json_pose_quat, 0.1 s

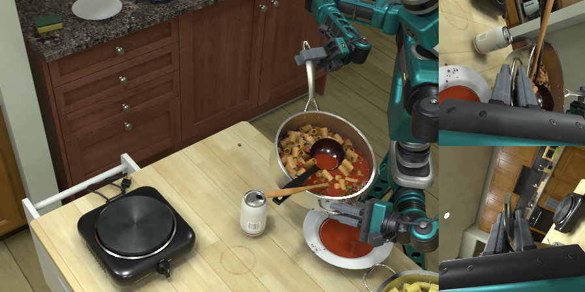R 375 73 342, 74 63 22, 47 -26 -84, 14. L 262 448 173, 88 -40 -24, -3 -56 83, 11. Camera 417 1428 1241, 9 -73 -67, -99 -15 2
{"right": {"position": [0.375, 0.073, 0.342], "rotation": [0.598, -0.616, 0.104, -0.501], "gripper": 0.014}, "left": {"position": [0.262, 0.448, 0.173], "rotation": [0.409, 0.752, 0.232, 0.462], "gripper": 0.011}}

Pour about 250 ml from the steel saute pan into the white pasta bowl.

{"right": {"position": [0.375, 0.070, 0.337], "rotation": [0.612, -0.605, 0.118, -0.495], "gripper": 0.000}, "left": {"position": [0.262, 0.444, 0.182], "rotation": [0.404, 0.758, 0.225, 0.461], "gripper": 0.000}}
